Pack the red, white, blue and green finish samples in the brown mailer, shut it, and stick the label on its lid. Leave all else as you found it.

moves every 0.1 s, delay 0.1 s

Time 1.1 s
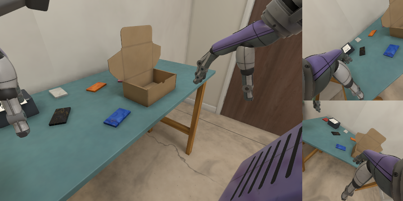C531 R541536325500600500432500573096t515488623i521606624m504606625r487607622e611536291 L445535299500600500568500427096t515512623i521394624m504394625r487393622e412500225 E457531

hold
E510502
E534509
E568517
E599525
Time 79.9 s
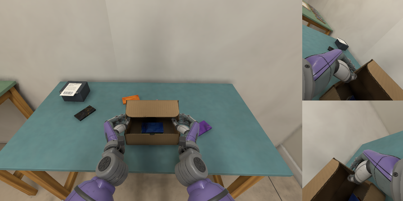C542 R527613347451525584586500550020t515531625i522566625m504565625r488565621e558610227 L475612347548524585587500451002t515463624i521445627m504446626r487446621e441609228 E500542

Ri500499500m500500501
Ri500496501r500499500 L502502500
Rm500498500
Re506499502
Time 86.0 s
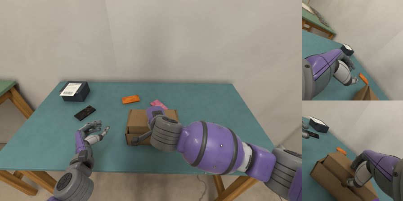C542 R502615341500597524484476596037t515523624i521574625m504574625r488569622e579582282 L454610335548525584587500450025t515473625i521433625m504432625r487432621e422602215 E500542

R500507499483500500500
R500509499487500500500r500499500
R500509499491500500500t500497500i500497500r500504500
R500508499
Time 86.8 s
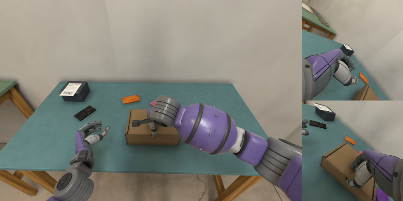C542 R502620340499600495484505599036t515522624i521573626m504572625r488573622e575579286 L454610335548525584587500450025t515473625i521433625m504432625r487432621e422602215 E500542

R500496500 L498498503500500501500
R500491500i500501500r500499500 L496495507499500504500
R502483503500499500500t500505500i500497500m500495500r500495500 L491490515499501508500
R506477507500497501500 L486483524498502512500
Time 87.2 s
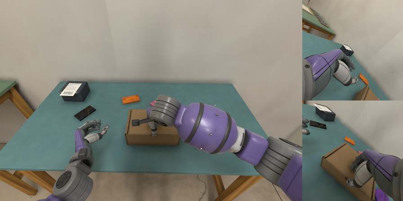C542 R502619339500600495484505599035t515522624i521571625m504572625r488573622e575579286 L454609336548526584587501450025t515473625i521433625m504432625r487432621e421602216 E500542

R512471513501493501500m500495500r500495500 L481478531497502516500e470486539
R519467519502489502500t500504500i500497500m500495500r500495500 L478475536497502518500e468481544
R523464522502487502500t500504500i500497500m500495500r500495500 L477474538497502519500e471477544
R525463524502486502500i500497501m500495500r500495500 L477473539497502520500
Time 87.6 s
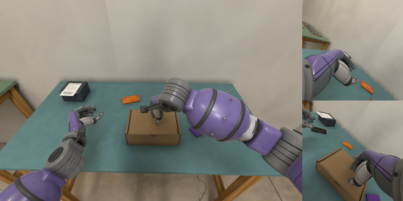C542 R507606344499600497474503597025t515527624i521568625m504566625r488566622e581572288 L446601349543539581583519447026t515473625i521433625m504432625r487432621e410597232 E500542

R524463524502486502500t500504500i500497500m500495500r500495500 L477473538497502520500
R525464524501486502500t500504500i500496500m500495500r500495500 L477473538496502520500
R524464524502486502500t500504500i500495500m500495500r500495500 L478473537496502520500
R525463525502486502500t500504500m500495500r500495500 L477473538497503520500e489471535
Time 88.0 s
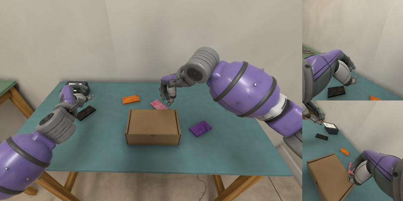C542 R517591355496600499455500589015t515532624i521564625m504560625r488560622e588562290 L435590365531554578573539444026t515473625i521433625m504432625r487432621e401586249 E500542

R524464524502486502500t500504500i500496500m500495500r500495500 L478474538497503519500e492471533
R524463524502486502500t500504500i500495500m500495500r500494500 L477473538497502520500e496472532
R523466522502487502500t500504500i500495500m500495500 L479475536497502519500
R520470519502488501500t500504500i500495500 L482478532498502517500
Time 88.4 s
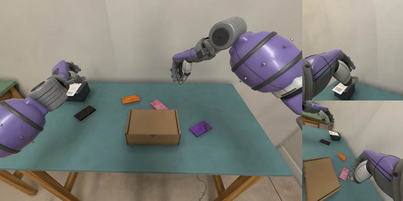C542 R528574366493600500437495577005t515536624i521559625m504554625r488554622e590553293 L424578382516565574556556439026t515473625i521433625m504432625r487432621e398574264 E500542

R516476516502490501500t500504500i500494500 L486482525498502513500
R510485510501494501500t499504500i500495500 L491489516499501508500
R505492505501497500500t500504499i500497499m500499499 L495495508500500504500
Rt501511496i499494497m500497498 L498498503500500502500
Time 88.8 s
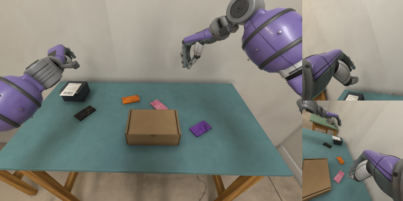C542 R535564372491600501427492568000t515541625i521553626m504550625r488551622e588546296 L417571393504570572543563436026t515473625i521433625m504432625r487432621e399567273 E500542

Rt502517493i499490496m500495498
Rt501507497i499495498m500498499
Rt500502499i500498499m500499500
Ri500498499m501500500 B497503500
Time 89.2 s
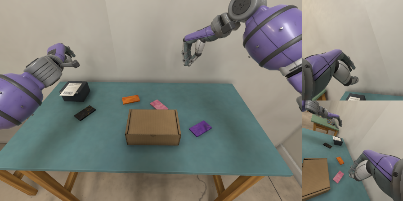C542 R535563373491600502426492567000t515543624i521552625m504549625r488551622e587546296 L417570393503570571542564436026t515473625i521433625m504432625r487432621e399566273 E500542

Rt500502499m501500500 B490509499
Rm500500499 B480517498
B472525497
Rt501503499m499499500 B468529497
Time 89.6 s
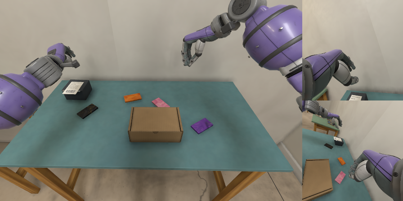C542 R535564373491600501426492567000t515542624i521552625m505550625r488551622e586546295 L417571393503570571541564435026t515473625i521433625m504432625r487432621e398566272 E500542

B468529497
B471526498
B478520498
B488511499
